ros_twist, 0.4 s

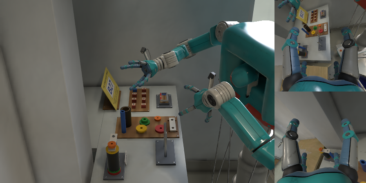R 508 -278 360, 97 23 -9, -4 -18 -98, 126, tips 0 -73 123, 72 0 123, 0 72 123, -72 0 123. L 359 53 376, -5 -78 -63, -95 -16 27, 126, tips 0 73 123, 73 0 123, 0 -73 123, -73 0 123. Base. Camera 903 1018 1091, -26 -82 -51, -94 33 -4

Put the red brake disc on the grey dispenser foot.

right_twist: {linear: {x: -0.037, y: -0.016, z: -0.145}, angular: {x: -0.46, y: 0.66, z: -0.29}}
right_gripper: {position: 0.126}
right_thumb: {thumb_x: 0.000, thumb_y: 0.000, thumb_z: 0.000}
right_index: {index_x: 0.000, index_y: 0.000, index_z: 0.000}
right_middle: {middle_x: 0.000, middle_y: 0.000, middle_z: 0.000}
right_ring: {ring_x: 0.000, ring_y: 0.000, ring_z: 0.000}
left_twist: {linear: {x: 0.000, y: 0.000, z: 0.000}, angular: {x: 0.00, y: 0.00, z: 0.00}}
left_gripper: {position: 0.126}
left_thumb: {thumb_x: 0.000, thumb_y: 0.000, thumb_z: 0.000}
left_index: {index_x: 0.000, index_y: 0.000, index_z: 0.000}
left_middle: {middle_x: 0.000, middle_y: 0.000, middle_z: 0.000}
left_ring: {ring_x: 0.000, ring_y: 0.000, ring_z: 0.000}
cmd_vel: {linear: {x: 0.000, y: 0.000}, angular: {z: 0.000}}
